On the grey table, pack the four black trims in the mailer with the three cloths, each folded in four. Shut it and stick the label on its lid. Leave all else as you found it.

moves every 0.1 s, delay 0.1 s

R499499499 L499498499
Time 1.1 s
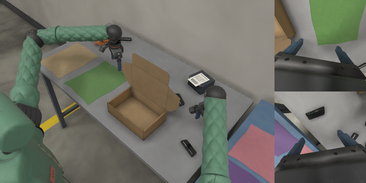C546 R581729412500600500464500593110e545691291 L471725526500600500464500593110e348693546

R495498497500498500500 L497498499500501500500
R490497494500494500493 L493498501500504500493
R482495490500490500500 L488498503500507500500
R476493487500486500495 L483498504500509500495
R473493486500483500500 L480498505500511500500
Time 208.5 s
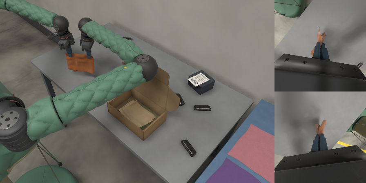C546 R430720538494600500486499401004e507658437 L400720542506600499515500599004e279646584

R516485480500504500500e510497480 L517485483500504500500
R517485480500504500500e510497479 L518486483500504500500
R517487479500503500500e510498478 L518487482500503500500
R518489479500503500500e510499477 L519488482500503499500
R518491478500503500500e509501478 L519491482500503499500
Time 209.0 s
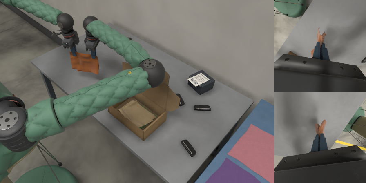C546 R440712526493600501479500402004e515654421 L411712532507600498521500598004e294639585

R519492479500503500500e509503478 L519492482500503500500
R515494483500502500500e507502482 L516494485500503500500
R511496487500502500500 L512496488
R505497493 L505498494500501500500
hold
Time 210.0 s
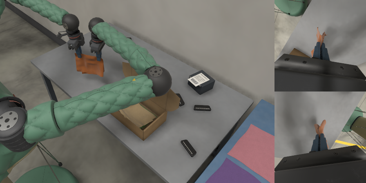C546 R447710518494600502475500403004e518653411 L419710526507600498525501597004e305636584

R500499498
R500499498
hold
hold
hold
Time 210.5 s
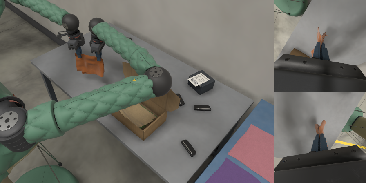C546 R447710518493600502475500403004e518653411 L419710526507600498525501597004e305636584

hold
hold
hold
hold
hold
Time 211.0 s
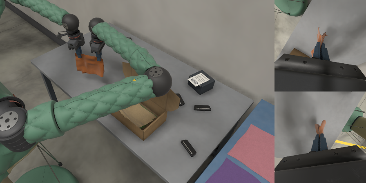C546 R447710518493600502475500403004e518653411 L419710526507600498525501597004e305636584

hold
hold
hold
R504498493500501500500 L504498495501502500500
R508497486501503500500 L509497490501503499500
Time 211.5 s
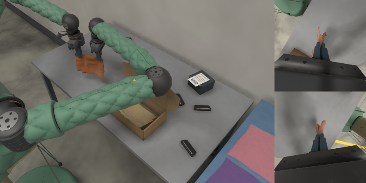C546 R448710517494600501474500403004e519653409 L419710525507600498526500597004e306636584

R512496480502505499500 L515496485502505499500
R516496475503506499500 L518495482503506499500
R517495474503506499500e507501470 L519495480503506499500
R517496474503506499500e506500469 L520496480503507499500
R516496475502506499500 L520496482503507498500
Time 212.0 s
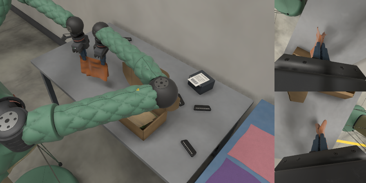C546 R455708506496600507465505406004e522653396 L428708517508600502535496594004e317633583

R517496475502507499500 L520497482503506498500e532496493
R518496476503507499500 L520497482503506499500e533495492
R519497476503507499500 L521496481503507499500e533497492
R519497475502506498500 L522497481503507498500e532499492
R519497476502506498500 L521498482503507498500e531499491
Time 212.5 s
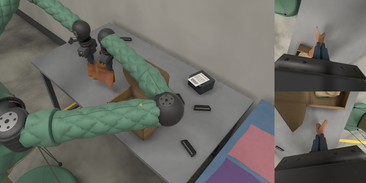C546 R467707492499599512453510412004e525654373 L441707506511599506547489587004e336629577

R519498477503506498500 L521498482502507498500e530500491
R520498479503506498500 L521498481502506498500
R520498479503505498500 L521498481503505498500
R520499479503504498500 L521498482504504497500
R520499479503504497500 L521499482504504497500
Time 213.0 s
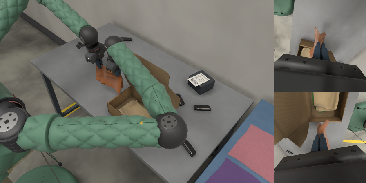C546 R479707479504598518445517419004e524657353 L454707496516598511556482581004e352626571

R520498479503504497500 L522499482503504497500e530499486
R521498479503503497500 L522499482503503497500e529499485
R521499479503503497500e494505469 L522499482503503497500e529501485
R521499479503504497500 L523499482503504497500e530503484
R522498480503504497500 L523499482504504497500e529500483
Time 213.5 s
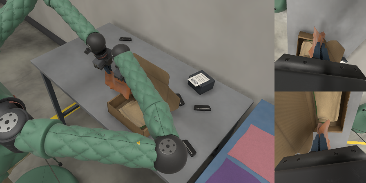C546 R491707468510597524440525424004e521660334 L468707486521597515560475576004e368624563

R521500480503504497500 L523499483504504497500
R521499480503504497500 L524499483503504497500
R521499480503504497500 L524499484503504497500
R522499481504504496500 L525500484504504496500
R521500482505504496500 L525500486505504495500e526501480
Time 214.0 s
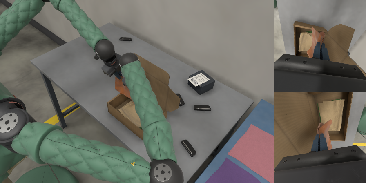C546 R504708457518594529436533430004e515664317 L482708476528594520564467570004e381624553

R522501484505504495500 L526501488506504495500e525500479
R522506490506502494500 L525506492507503493500e524503480
R523512495508501492500 L524512497508501492500
R522517501508500491500 L521516501508500492500
R519519505508500492500 L518520504507500492500
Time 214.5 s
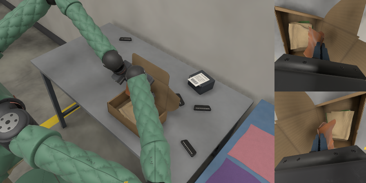C546 R518714452530587540439550438004e510669305 L496713473539587531561450562004e393624543

R514522508508500492500 L514522508508500491500
R510523509508500492500 L510523509508500492500e516511489
R506519507506500494500 L506520507506500494500
R503513504504500496500 L503513505504500496500
R500506503 L500506503
